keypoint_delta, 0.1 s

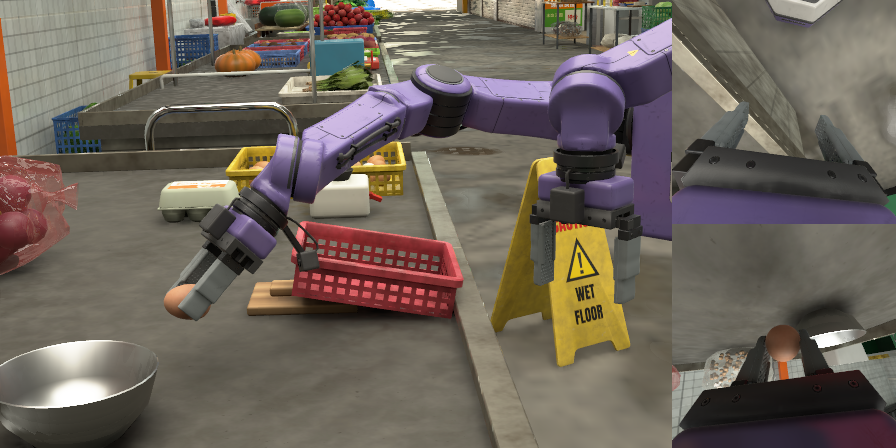R -194 360 1084, -65 69 -31, 43 0 -90, 42. L 267 337 1029, 0 100 0, 69 0 -73, 94. Camera 1155, -1 24 97, 100 4 0

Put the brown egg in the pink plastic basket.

R526484524510508495509508505 L500500500500500500500500500
